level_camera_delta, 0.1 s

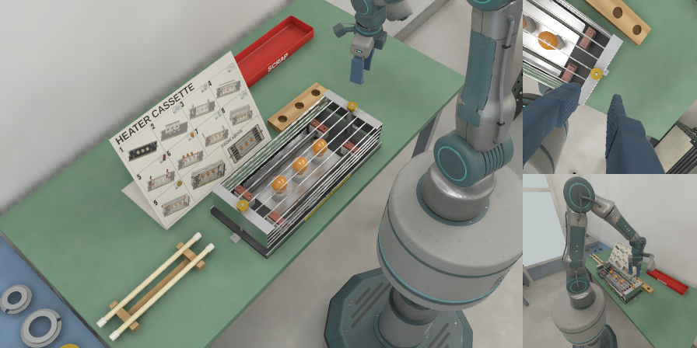R 254 1082 1115, 6 99 11, 45 -13 89, 39. Base. Camera 1347, -1 82 58, 100 2 0

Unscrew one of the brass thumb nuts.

R497500501500502501497 B500500500
